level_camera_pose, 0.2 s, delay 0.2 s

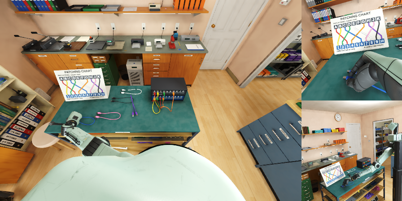R -691 786 408, -69 71 12, 18 0 98, 0, tips 21 43 148, 22 69 150, 8 53 78, -13 50 70. Base. Head 30 52. Camera 1676, 0 79 62, 100 0 0
R327696352431571512518500598000t500500500i500500500m500500500r500500500 B500500500 E500500

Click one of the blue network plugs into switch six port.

R328677356428568516520499598000t500506498i501494498r500501499
